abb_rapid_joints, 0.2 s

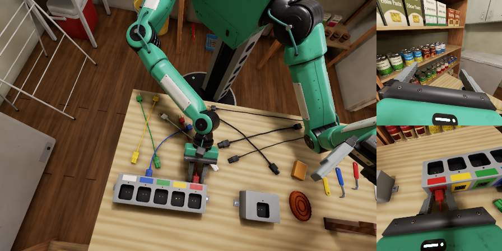R joints 66 -21 -91 66 -156 55 60, 564 391 38, 57 52 -63, 67 -74 -1, 33. L joints 13 55 46 123 -109 71 -9, 493 553 452, 99 -10 -7, -11 -97 -22, 110. Torso joints 628. Camera 674 365 688, -32 -20 -93, -74 66 11
T_ROB_R: MoveAbsJ [66.3,-20.7,-90.6,66.3,-155.6,55.2,59.9], vmax, fine, tool0;
T_ROB_R: g_MoveTo 33.0;
T_ROB_L: MoveAbsJ [12.9,55.5,46.4,122.8,-109.3,70.8,-8.8], vmax, fine, tool0;
T_ROB_L: g_MoveTo 110.0;
Set_torso [628.3];

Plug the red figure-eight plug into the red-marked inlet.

T_ROB_R: MoveAbsJ [66.4,-20.8,-90.6,66.1,-155.5,55.2,59.7], vmax, fine, tool0;
T_ROB_R: g_MoveTo 39.9;
T_ROB_L: MoveAbsJ [12.9,55.5,46.3,122.7,-109.3,70.7,-8.9], vmax, fine, tool0;
